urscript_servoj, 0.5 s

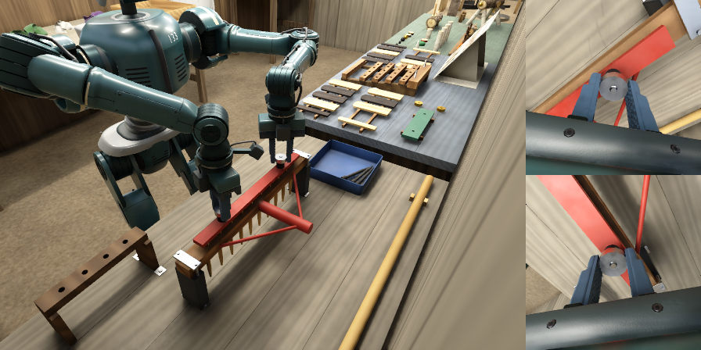R joints 116 21 -128 85 -62 67 152, 517 -127 199, 1 0 -100, 98 -21 1, 29. L joints 90 31 -88 95 89 -92 -157, 478 109 199, 1 0 -100, 66 75 1, 31. Torso joints 382. Base. Camera 953 -438 702, -56 56 -61, 71 70 -1
servoj([2.0259, 0.3727, -2.2363, 1.4856, -1.0758, 1.1657, 2.6541]) # right
rq_move(188) # right
servoj([1.5626, 0.5351, -1.5283, 1.6555, 1.5567, -1.6083, -2.7470]) # left
rq_move(184) # left
set_torso([0.382])
set_base([0.000, 0.000, 0.0000])

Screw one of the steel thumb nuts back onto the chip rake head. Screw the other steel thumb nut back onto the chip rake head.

servoj([2.0018, 0.3853, -2.2003, 1.4833, -1.1079, 1.1864, 2.4167]) # right
rq_move(160) # right
servoj([1.5546, 0.5339, -1.5212, 1.6557, 1.5515, -1.6144, -2.4881]) # left
rq_move(149) # left
set_base([0.000, 0.000, -0.0001])
